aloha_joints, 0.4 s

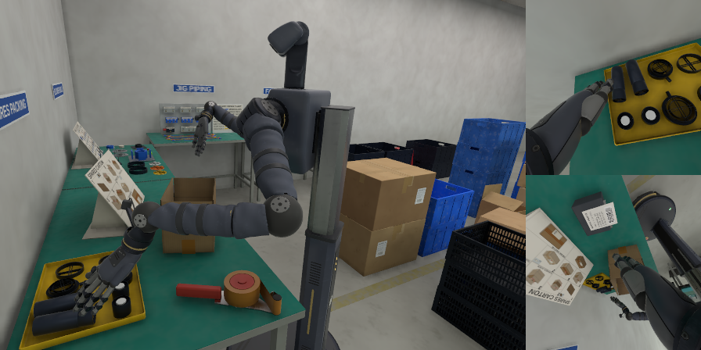R joints 54 21 -18 70 84 -105 145, 621 -115 359, 20 97 -10, -41 -1 -91, 30, tips 56 104 74, 27 144 97, 4 153 102, -18 145 98, -40 121 88. L joints -49 40 44 110 46 -60 59, 271 573 108, 15 -33 -93, -40 -88 25, 30, tips 55 -104 74, 27 -143 97, 4 -153 101, -18 -145 98, -40 -123 85. Torso joints 816. Base. Camera -317 1006 625, 40 -86 -30, -90 -44 5
[-0.861, 0.695, 0.763, 1.915, 0.801, -1.055, 1.031, 0.31, 0.055, -0.104, 0.074, 0.027, -0.143, 0.097, 0.004, -0.153, 0.101, -0.018, -0.145, 0.098, -0.040, -0.123, 0.085, 0.939, 0.370, -0.318, 1.227, 1.472, -1.825, 2.535, 0.31, 0.056, 0.104, 0.074, 0.027, 0.144, 0.097, 0.004, 0.153, 0.102, -0.018, 0.145, 0.098, -0.040, 0.121, 0.088, 0.816, 0.000, 0.000, 0.000]

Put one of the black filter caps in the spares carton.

[-0.864, 0.692, 0.766, 1.915, 0.802, -1.052, 1.028, 0.31, 0.055, -0.104, 0.074, 0.027, -0.144, 0.097, 0.004, -0.154, 0.101, -0.018, -0.145, 0.098, -0.040, -0.123, 0.086, 0.941, 0.367, -0.320, 1.227, 1.470, -1.824, 2.537, 0.30, 0.056, 0.104, 0.074, 0.028, 0.143, 0.097, 0.004, 0.153, 0.103, -0.018, 0.145, 0.098, -0.040, 0.124, 0.084, 0.816, 0.000, 0.000, -0.102]
